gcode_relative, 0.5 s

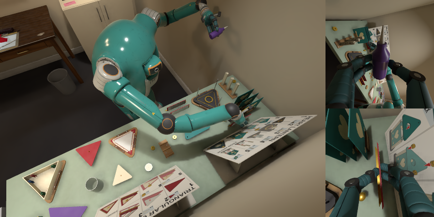R 679 -31 53, 40 42 -81, 72 -69 0, 0, tips 0 -8 145, 12 8 147, -12 8 146. L 398 340 301, 63 -74 -24, 2 -29 96, 31, tips 0 25 145, 12 -22 147, -12 -23 147. Base. Camera 473 -588 886, -24 48 -85, 92 38 -5

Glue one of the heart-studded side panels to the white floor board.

T1 G91 G1 X-10.7 Y-4.8 Z83.8 A-0.1 B-0.2 C1.0 S0.0
T2 G91 G1 X0.0 Y0.0 Z0.0 A0.0 B0.0 C0.0 S16.0
